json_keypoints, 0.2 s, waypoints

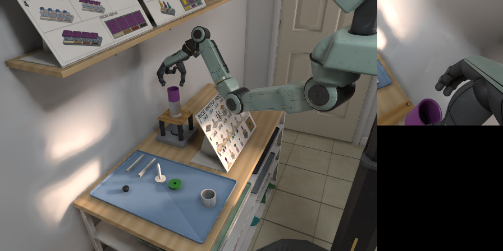R 782 -67 318, 8 6 -99, 84 54 10, 67, tips 20 13 149, 31 99 150, 9 100 150, -13 48 80. Base. Camera -70 902 877, 53 -66 -53, -80 -59 -6
{"arm": {"points": [772.4, -73.3, 437.8, 745.9, -90.0, 314.0, 818.9, -43.1, 322.8], "thumb": [19.9, 13.0, 148.7], "index": [31.2, 99.1, 150.1], "middle": [8.7, 99.6, 149.5], "ring": [-13.4, 48.2, 79.5]}, "base": [0.0, 0.0, 0.000]}

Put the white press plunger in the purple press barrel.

{"arm": {"points": [744.9, -19.1, 427.8, 726.2, -30.7, 305.0, 783.6, 6.2, 311.9], "thumb": [19.9, 24.1, 148.7], "index": [31.2, 88.4, 150.1], "middle": [8.2, 89.5, 149.5], "ring": [-13.4, 48.3, 79.2]}, "base": [0.1, 0.0, -0.001]}
